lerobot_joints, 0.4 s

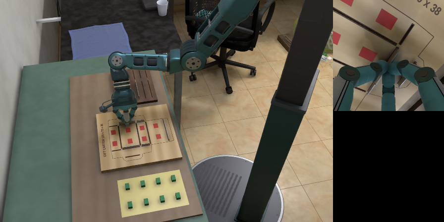R joints -26 24 68 39 -100 81, 425 247 46, 0 0 -100, 64 -77 0, 0, tips 0 -9 153, 6 3 152, -5 3 151. Torso joints 766. Base. Camera -134 980 1016, 33 -62 -71, -89 -46 0
{"j1.pos": -26.3, "j2.pos": 24.0, "j3.pos": 67.8, "j4.pos": 39.2, "j5.pos": -99.8, "j6.pos": 80.9, "grip.pos": 0, "thumb_x.pos": 0.0, "thumb_y.pos": -9.4, "thumb_z.pos": 152.7, "index_x.pos": 5.7, "index_y.pos": 3.3, "index_z.pos": 151.6, "middle_x.pos": -5.5, "middle_y.pos": 3.2, "middle_z.pos": 150.8, "t1.pos": 766.3, "forward.pos": 0.0, "left.pos": 0.0, "turn_left.pos": 0.0}

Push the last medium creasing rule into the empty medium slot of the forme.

{"j1.pos": -26.4, "j2.pos": 24.1, "j3.pos": 66.4, "j4.pos": 39.0, "j5.pos": -98.7, "j6.pos": 80.0, "grip.pos": 13, "thumb_x.pos": -1.0, "thumb_y.pos": 13.7, "thumb_z.pos": 138.7, "index_x.pos": -18.2, "index_y.pos": -10.6, "index_z.pos": 132.7, "middle_x.pos": 17.6, "middle_y.pos": -9.9, "middle_z.pos": 132.8, "t1.pos": 766.3, "forward.pos": 0.0, "left.pos": 0.0, "turn_left.pos": 0.0}
